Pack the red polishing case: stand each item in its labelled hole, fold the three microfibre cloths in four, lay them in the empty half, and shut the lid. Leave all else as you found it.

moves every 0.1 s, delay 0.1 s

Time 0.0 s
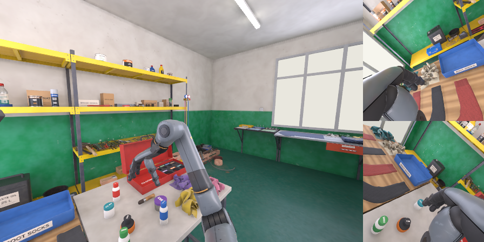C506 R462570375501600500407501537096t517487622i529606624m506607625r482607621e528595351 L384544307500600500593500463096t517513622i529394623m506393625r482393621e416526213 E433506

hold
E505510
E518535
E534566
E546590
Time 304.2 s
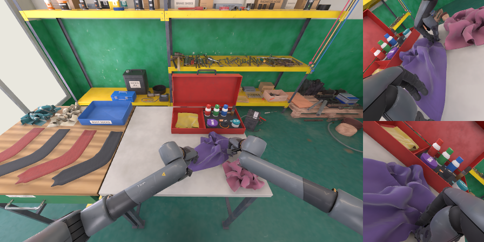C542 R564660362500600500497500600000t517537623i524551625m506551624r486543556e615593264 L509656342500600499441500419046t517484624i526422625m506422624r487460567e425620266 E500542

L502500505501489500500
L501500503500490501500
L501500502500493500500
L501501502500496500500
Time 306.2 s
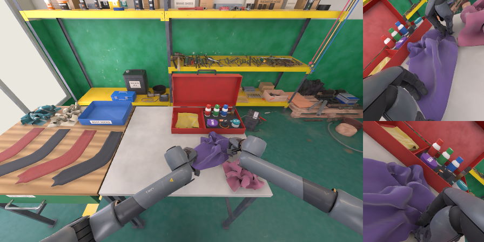C542 R564660362500600500497500600000t517537623i524551625m506551624r486543556e615593264 L510659344500600500455501411047t516485624i526421624m506422624r487460567e430623264 E500542

L499503500501500500500i500501501m500500501
hold
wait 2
Lt500497500i500503500m500503500
Lt500495500i499506500m500506500
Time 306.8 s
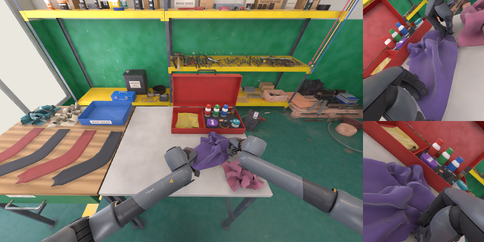C542 R564660362500600500497500600000t517537623i524551625m506551624r486543556e615593264 L510659344500600501455501411046t517485623i526423625m506423625r487460567e430623264 E500542

hold
Lt500495500i499506500m500506500
Lt501495500i499506500m500506500
Li499507500m500506500
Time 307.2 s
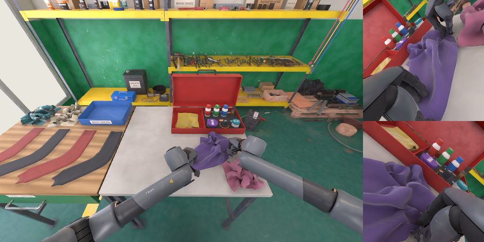C542 R564660362500600500497500600000t517537623i524551625m506551624r486543556e615593264 L510659344500600501455501411037t516482624i526429625m506429625r487460567e430623264 E500542

Lt501495500i499507500m500506500
Lt500495500i499507500m500506500
Lt500494500i499508500m500506500
Lt500494500i499508499m500506500
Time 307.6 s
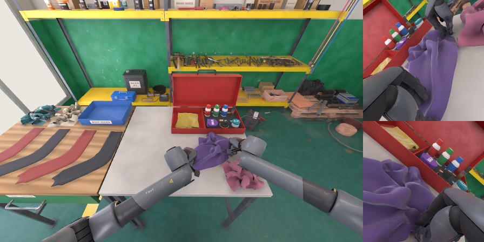C542 R564660362500600500497500600000t517537623i524551625m506551624r486543556e615593264 L510659344501600502455502411024t516478624i525437626m506438625r487460567e430623264 E500542

L499504500t500494500i499509499m500506500
L499504500500500500500t500494499i499508499m500506499
Lt501493500i499506500m500506500
Lt501493500i499506500m500506500
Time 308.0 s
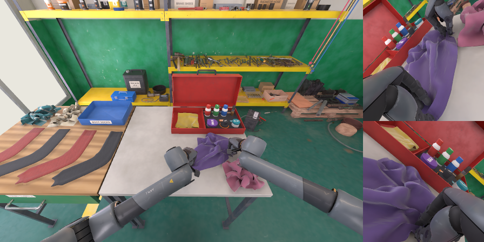C542 R564660362500600500497500600000t517537623i524551625m506551624r486543556e615593264 L510659344501600502455502411012t516474624i524446625m506444625r487460567e429623264 E500542

Lt501493500i499506499m500505500
Lt501492499m500506499
Lt501491499
Lt501490498i500504499m500503499
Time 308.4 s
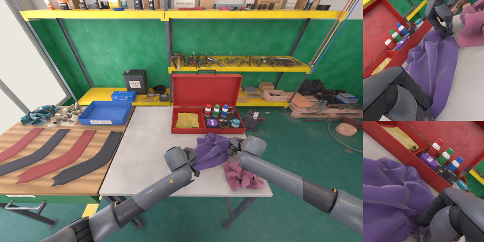C542 R564660362500600500497500600000t517537623i524551625m506551624r486543556e615593264 L510659344501600502455502411002t516469624i524451624m506451625r487460567e429623264 E500542

Lt503478492i499511495m500508495r500500498
Lt504466485i499518492m500514491r500500497
Lt505462482i498519491m500515490
Lr500500497
